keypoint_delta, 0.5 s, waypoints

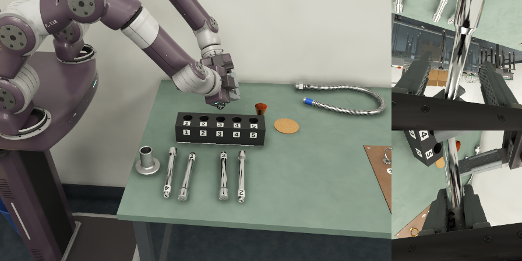R 98 550 872, 54 59 60, -9 -67 74, 23. L 76 592 919, 23 65 -72, 97 -8 24, 70. Base. Camera 812, -1 62 79, 100 2 0

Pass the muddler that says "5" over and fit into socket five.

R516489526496500499500534468 L503470567524519533481521511 B500500500
